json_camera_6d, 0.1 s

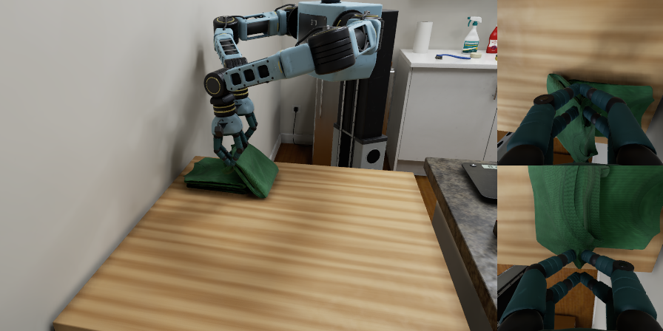R -17 -94 1266, 9 91 41, -98 0 22, 3, tips 19 -11 129, 19 8 129, -19 5 128, -19 -5 128. L -48 -20 1107, 12 91 41, -97 2 23, 0, tips 19 5 131, 19 -5 132, -19 -8 129, -19 11 129. Base. Camera 1425, -2 -90 -43
{"right": {"position": [-0.017, -0.094, 1.266], "rotation": [-0.197, 0.419, -0.886, -0.976, 0.001, 0.218], "gripper": 0.003, "thumb": [0.019, -0.011, 0.129], "index": [0.019, 0.008, 0.129], "middle": [-0.019, 0.005, 0.128], "ring": [-0.019, -0.005, 0.128]}, "left": {"position": [-0.048, -0.020, 1.107], "rotation": [-0.200, 0.423, -0.884, -0.972, 0.025, 0.232], "gripper": 0.000, "thumb": [0.019, 0.005, 0.131], "index": [0.019, -0.005, 0.132], "middle": [-0.019, -0.008, 0.129], "ring": [-0.019, 0.011, 0.129]}, "base": [0.000, 0.000, 0.000]}

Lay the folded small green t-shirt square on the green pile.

{"right": {"position": [-0.044, -0.095, 1.272], "rotation": [-0.190, 0.417, -0.889, -0.978, 0.000, 0.209], "gripper": 0.000, "thumb": [0.019, 0.004, 0.123], "index": [0.019, -0.014, 0.116], "middle": [-0.019, -0.014, 0.116], "ring": [-0.019, 0.014, 0.117]}, "left": {"position": [-0.073, -0.020, 1.113], "rotation": [-0.196, 0.417, -0.887, -0.974, 0.025, 0.227], "gripper": 0.000, "thumb": [0.019, -0.016, 0.120], "index": [0.019, 0.026, 0.112], "middle": [-0.019, 0.014, 0.116], "ring": [-0.019, -0.012, 0.117]}, "base": [0.000, 0.000, 0.000]}
